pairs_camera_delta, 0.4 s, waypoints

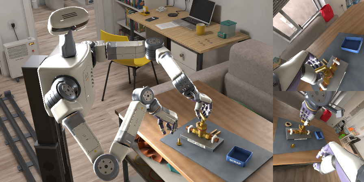R 139 177 1630, 4 87 49, 100 -5 0, 8, tips 15 30 125, 16 62 126, 6 44 74, -10 40 66, -22 39 59. L 317 119 1775, 4 87 50, -93 22 -30, 17, tips 15 -30 124, 21 -61 125, 4 -64 125, -12 -65 122, -28 -67 109. Base. Camera 1148, -4 -87 -49

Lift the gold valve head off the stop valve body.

R: position x=+0 y=+0 z=+0 grip=+1 thumb thumb_x=+0 thumb_y=+0 thumb_z=+0 index index_x=+0 index_y=+1 index_z=+0 middle middle_x=+0 middle_y=+0 middle_z=-1 ring ring_x=+0 ring_y=+0 ring_z=+0 little little_x=+1 little_y=+0 little_z=-1 | L: position x=-1 y=-1 z=+0 rotation rx=+0.3 ry=+6.1 rz=+3.5 grip=+3 thumb thumb_x=-1 thumb_y=+1 thumb_z=+0 index index_x=+0 index_y=-3 index_z=+1 middle middle_x=+0 middle_y=-1 middle_z=+1 ring ring_x=+0 ring_y=+0 ring_z=+0 little little_x=+0 little_y=+0 little_z=+0 | base forward=+0 left=+0 turn_left=+0.0
